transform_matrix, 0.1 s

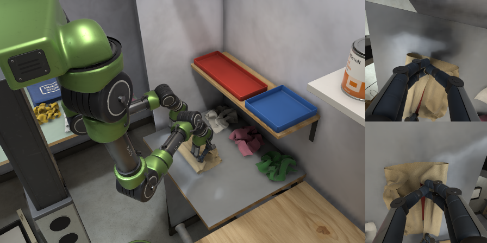R 470 -1 935, -11 1 -99, -99 -8 11, 0, tips 0 -2 145, 12 5 148, -12 1 146. L 471 196 934, -10 0 -99, 99 11 -10, 0, tips 0 6 146, 12 -1 147, -12 -3 147. Base. Camera -50 -884 1997, 35 68 -64, 86 -50 -7
right matrix: 0.075 -0.991 -0.108 0.470 -0.997 -0.076 0.006 -0.001 -0.014 0.108 -0.994 0.935; gripper: 0.000; thumb: 0.000 -0.002 0.145; index: 0.012 0.005 0.148; middle: -0.012 0.001 0.146
left matrix: -0.107 0.989 -0.104 0.471 0.994 0.107 -0.002 0.196 0.009 -0.104 -0.995 0.934; gripper: 0.000; thumb: 0.000 0.006 0.146; index: 0.012 -0.001 0.147; middle: -0.012 -0.003 0.147
base: 0.000 0.000 0.000

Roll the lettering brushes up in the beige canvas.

right matrix: 0.075 -0.991 -0.109 0.470 -0.997 -0.076 0.005 -0.001 -0.013 0.108 -0.994 0.934; gripper: 0.001; thumb: 0.000 0.019 0.132; index: 0.012 -0.014 0.138; middle: -0.012 -0.013 0.138
left matrix: -0.107 0.989 -0.104 0.471 0.994 0.107 -0.002 0.196 0.010 -0.104 -0.995 0.934; thumb: 0.000 -0.017 0.132; index: 0.012 0.016 0.137; middle: -0.012 0.016 0.137
